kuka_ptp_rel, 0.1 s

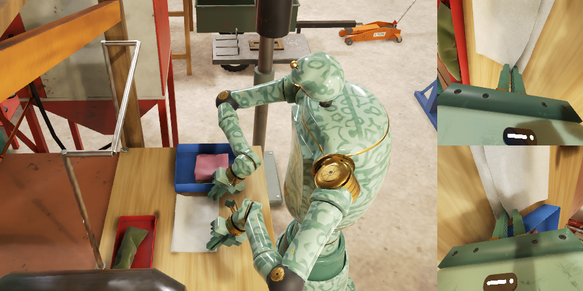R joints 80 13 -106 117 70 -114 58, 416 -8 24, 58 0 -82, 82 0 58, 13. L joints 67 58 -94 135 49 -92 25, 421 215 24, 58 0 -82, -82 0 -58, 6. Torso joints 330. Base. Camera 403 1072 1235, 0 -75 -66, -100 1 0

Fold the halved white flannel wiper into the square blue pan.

L: GRIP(12.7)
